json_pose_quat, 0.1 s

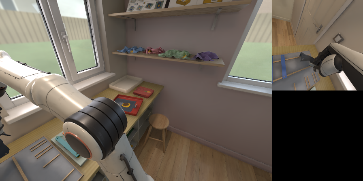R 603 318 1100, -1 -2 -100, 53 85 -2, 0, tips 21 56 177, 34 74 179, 8 77 177, -14 61 79, -31 60 72. Base. Camera 8 96 1452, 64 -59 -49, -68 -73 0
{"arm": {"position": [0.603, 0.318, 1.100], "rotation": [0.002, -0.277, -0.961, 0.012], "gripper": 0.000, "thumb": [0.021, 0.056, 0.177], "index": [0.034, 0.074, 0.179], "middle": [0.008, 0.077, 0.177], "ring": [-0.014, 0.061, 0.079], "little": [-0.031, 0.060, 0.072]}, "base": [0.000, 0.000, 0.000]}

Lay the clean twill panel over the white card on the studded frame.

{"arm": {"position": [0.612, 0.275, 1.103], "rotation": [0.008, -0.341, -0.940, 0.021], "thumb": [0.023, 0.079, 0.168], "index": [0.031, 0.062, 0.174], "middle": [0.008, 0.068, 0.173], "ring": [-0.014, 0.062, 0.079], "little": [-0.031, 0.059, 0.072]}}
